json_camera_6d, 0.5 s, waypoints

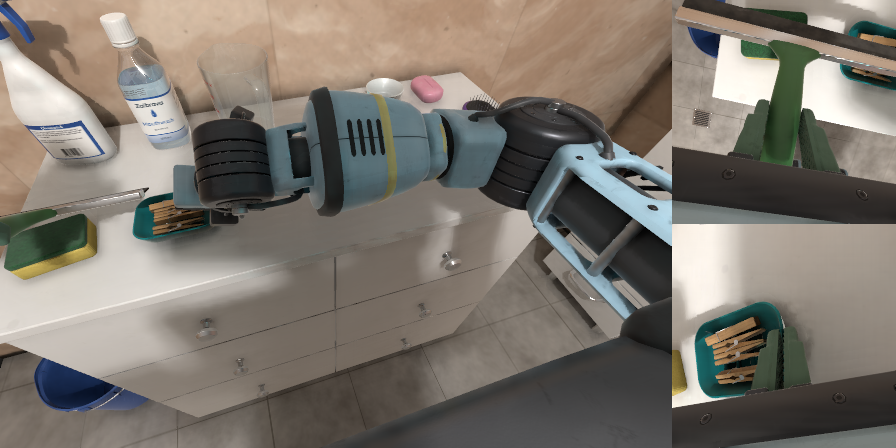R -185 -34 482, -42 10 90, 90 -1 43, 3. L -348 12 293, -10 39 92, 95 -22 20, 30. Camera 1231, 0 -63 -78
{"right": {"position": [-0.185, -0.034, 0.482], "rotation": [-0.051, -0.995, 0.087, 0.904, -0.009, 0.427], "gripper": 0.003}, "left": {"position": [-0.348, 0.012, 0.293], "rotation": [-0.283, -0.895, 0.345, 0.954, -0.225, 0.200], "gripper": 0.030}}

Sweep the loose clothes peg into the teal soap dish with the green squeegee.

{"right": {"position": [-0.184, -0.034, 0.482], "rotation": [-0.050, -0.995, 0.088, 0.905, -0.007, 0.426], "gripper": 0.018}, "left": {"position": [-0.348, 0.013, 0.293], "rotation": [-0.283, -0.895, 0.343, 0.954, -0.225, 0.200], "gripper": 0.000}}
